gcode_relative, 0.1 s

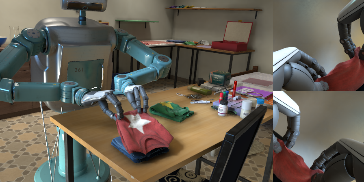R 627 -150 112, 72 24 -65, 65 10 75, 0, tips 11 40 123, 23 52 124, 4 58 125. L 630 -51 112, 72 -24 -65, -65 10 -76, 3, tips 17 -38 124, 26 -54 124, 5 -57 125. Base. Camera 1267 -648 440, -71 64 -28, 66 75 4

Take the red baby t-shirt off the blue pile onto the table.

T1 G91 G1 X3.8 Y0.5 Z6.4 A0.2 B-0.3 C0.0 S0.6
T2 G91 G1 X3.8 Y0.7 Z6.2 A-0.1 B-0.2 C0.3 S0.0
